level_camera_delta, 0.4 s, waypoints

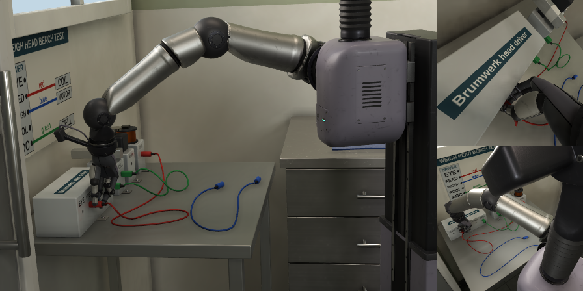R -294 481 1542, -19 88 -43, 20 46 86, 7, tips 10 31 104, 18 51 105, 4 51 105, -8 37 47. Base. Camera 1418, -1 23 97, 100 5 0

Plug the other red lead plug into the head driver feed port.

R488498499499503500493t509539474i498478489m500479487r500500500 B500500500
